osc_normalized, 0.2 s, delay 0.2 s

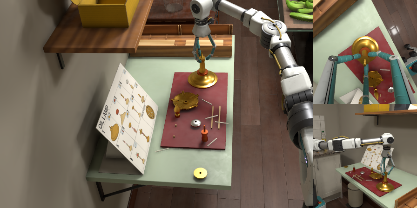R 404 -793 963, 0 -2 -100, -37 93 -2, 31, tips 0 -21 199, 22 6 199, -16 14 199. Base. Camera 384 891 2134, 12 -75 -65, -99 -8 -10

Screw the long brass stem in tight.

[0.000, 0.000, 0.000, 0.000, 0.000, 0.000, 0.47, 0.000, -0.011, 0.000, -0.005, 0.017, 0.001, -0.020, -0.001, 0.002, 0.000, 0.000, 0.000]
